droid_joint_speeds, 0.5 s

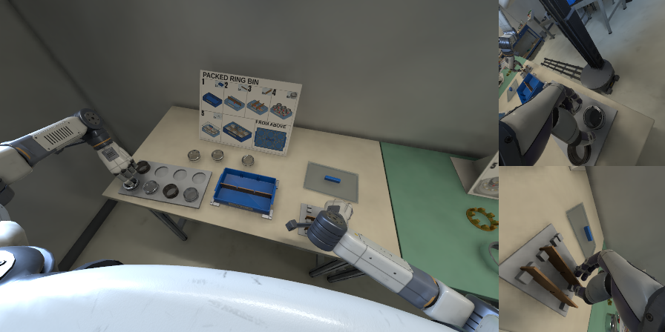R joints 13 41 -59 124 -16 -104 52, 384 -247 44, -4 -53 -85, 100 -10 1, 14, tips 15 33 124, 24 62 126, 6 62 125, -10 40 66, -21 39 59. L joints 53 66 -71 60 108 -94 -137, 426 525 69, 4 6 -100, 58 81 7, 44, tips 15 -7 124, 15 -87 125, 6 -44 74, -10 -40 66, -21 -39 60. Torso joints 831. Base. Head 9 54. Camera 122 11 672, 58 9 -81, 16 -99 0

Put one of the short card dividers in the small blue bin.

[-0.03, -0.01, -0.01, -0.07, -0.03, 0.07, 0.03, 0.88, 0.000, 0.008, 0.000, -0.001, -0.007, -0.001, 0.000, -0.012, 0.000, 0.000, 0.000, 0.000, -0.002, 0.000, 0.000, 0.00, 0.00, 0.00, 0.00, 0.00, 0.00, 0.00, 0.54, 0.000, 0.000, 0.000, 0.000, 0.000, 0.000, 0.000, 0.000, 0.000, 0.000, 0.000, 0.000, 0.000, 0.000, 0.000, 0.000, 0.000, 0.000, 0.000, 0.00, 0.00]
